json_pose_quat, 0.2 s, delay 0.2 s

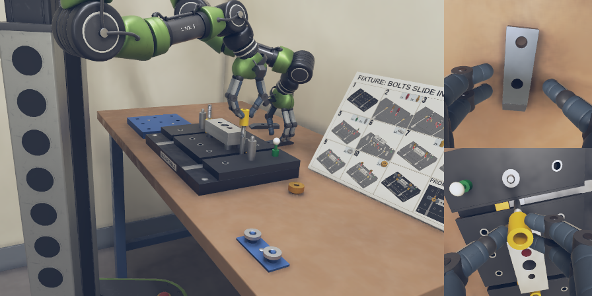R 372 -11 164, -3 -3 -100, -94 -33 4, 14, tips 0 -16 145, 12 15 146, -12 15 146. L 511 215 39, 0 0 -100, -49 87 0, 50, tips 0 34 145, 12 -33 146, -12 -33 147. Base. Camera 250 -1009 413, 6 94 -33, 100 -5 5
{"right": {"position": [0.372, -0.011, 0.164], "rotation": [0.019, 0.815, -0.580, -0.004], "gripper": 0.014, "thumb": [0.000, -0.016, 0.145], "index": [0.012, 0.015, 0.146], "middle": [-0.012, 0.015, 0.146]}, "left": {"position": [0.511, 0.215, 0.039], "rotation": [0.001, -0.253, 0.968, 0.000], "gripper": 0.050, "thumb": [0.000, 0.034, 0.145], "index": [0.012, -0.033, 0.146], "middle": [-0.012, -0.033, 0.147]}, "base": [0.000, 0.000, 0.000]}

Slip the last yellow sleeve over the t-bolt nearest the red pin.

{"right": {"position": [0.372, -0.011, 0.136], "rotation": [0.019, 0.815, -0.580, -0.003], "gripper": 0.000, "thumb": [0.000, -0.010, 0.143], "index": [0.012, 0.007, 0.144], "middle": [-0.012, 0.009, 0.144]}}
